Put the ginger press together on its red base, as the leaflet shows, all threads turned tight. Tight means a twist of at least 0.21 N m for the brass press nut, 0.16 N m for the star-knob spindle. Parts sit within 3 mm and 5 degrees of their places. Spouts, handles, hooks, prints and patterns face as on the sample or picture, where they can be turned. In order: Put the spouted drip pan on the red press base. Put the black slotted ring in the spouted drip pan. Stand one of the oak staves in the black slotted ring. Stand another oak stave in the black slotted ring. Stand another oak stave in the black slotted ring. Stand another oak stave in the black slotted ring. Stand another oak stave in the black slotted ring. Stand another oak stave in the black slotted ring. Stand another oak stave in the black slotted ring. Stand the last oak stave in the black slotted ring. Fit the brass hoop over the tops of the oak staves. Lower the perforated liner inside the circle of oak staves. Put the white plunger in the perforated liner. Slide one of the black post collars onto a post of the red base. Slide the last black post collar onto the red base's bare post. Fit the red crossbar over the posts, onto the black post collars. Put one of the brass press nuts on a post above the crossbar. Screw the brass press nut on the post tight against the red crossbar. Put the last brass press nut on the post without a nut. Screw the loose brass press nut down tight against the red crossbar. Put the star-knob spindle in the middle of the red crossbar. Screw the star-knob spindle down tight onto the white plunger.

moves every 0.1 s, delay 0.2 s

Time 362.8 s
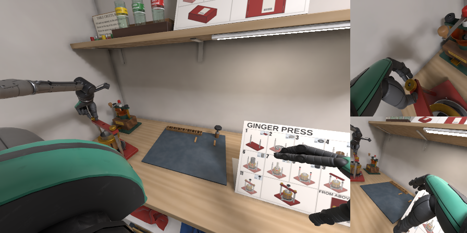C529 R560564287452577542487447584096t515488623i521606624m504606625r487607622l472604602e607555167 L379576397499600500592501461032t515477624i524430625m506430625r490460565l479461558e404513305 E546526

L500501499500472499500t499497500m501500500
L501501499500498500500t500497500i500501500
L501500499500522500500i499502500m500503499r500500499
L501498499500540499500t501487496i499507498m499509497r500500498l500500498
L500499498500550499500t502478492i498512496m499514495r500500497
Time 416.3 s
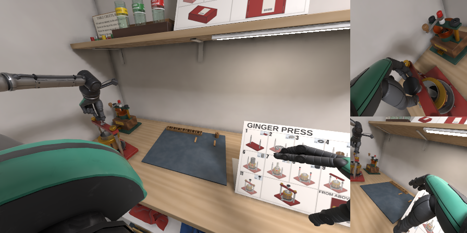C529 R560564287452577542487447584096t515488623i521606624m504606625r487607622l472604602e607555167 L399568383499600500588501453043t515482625i523425626m506425626r490460566l478461559e400506291 E546526

L500500500500501500500t501484497i499507499m500507498r500499498l501500498
L500500500500522499500t503473493i499512497m500511496r500500497
L500500500500537499500t504470491i498514497m500514495l501500497
L500500500500545500500t503469491i498516496m500515495r500500497
L500500500500549500500t503470491r500500497l500500498
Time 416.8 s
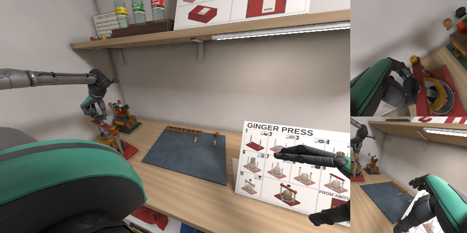C529 R560564287452577542487447584096t515488623i521606624m504606625r487607622l472604602e607555167 L399569384499600500591501458038t515480624i524427625m506427625r490460564l479460558e399506289 E546526

L500500500500549500500t502472492i499515497m500514496r500500497l500500498
L500500500500548500500t502474493i499514497m500513496r500500497l500500498
L500500500500548500500t501476494i499512498m500512497r500500497l501499498
L500500500500549500500t501478495i498511498m500511497l500499498
L500500500500549500500t501480495i498510498m500510497r500499497l500499498
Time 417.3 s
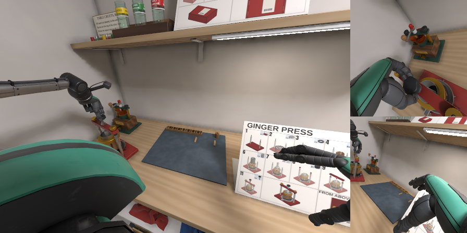C529 R560564287452577542487447584096t515488623i521606624m504606625r487607622l472604602e607555167 L399569383500600500526500404038t516480624i524428625m506427625r490460560l479460554e392516275 E546526

L500500500500549500500t501482496m500509497l500499498
L500500500500549501500t501483496i499509498
L500500500500550501500t500483496r499499499l500499499
L500500500500550501500t500482496
L500500500500549500500t500479495i499511498m500510497r500498499
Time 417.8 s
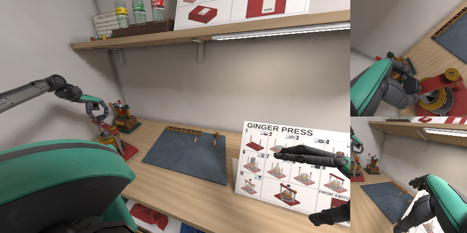C529 R561564287452577542487447584096t515488623i521606624m504606625r487607622l472604602e607555167 L399569384499600500443499418038t516480624i524427625m506427625r490459557l479459551e390533286 E546526

L500500500500545500500t500487498i499506499m500506499r500499500
L500500500500537501500t500498500i500501500m500501500r500501500
L500500500500526501500t500501500i500499500m500499500
L500500500499513501500t500501500i500498500m500498500
L499500499499504501500t499501500i500498500m500497500
